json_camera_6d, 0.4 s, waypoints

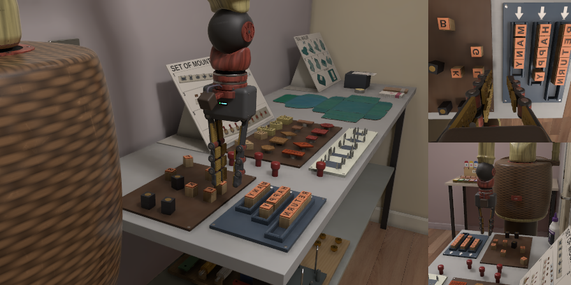R 28 64 827, -1 95 31, 88 15 -45, 26. Camera 395, 1 -95 -32
{"arm": {"position": [0.028, 0.064, 0.827], "rotation": [0.479, -0.271, 0.835, 0.878, 0.155, -0.453], "gripper": 0.026}}

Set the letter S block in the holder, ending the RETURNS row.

{"arm": {"position": [-0.094, 0.031, 0.934], "rotation": [0.423, -0.286, 0.860, 0.906, 0.139, -0.400], "gripper": 0.026}}
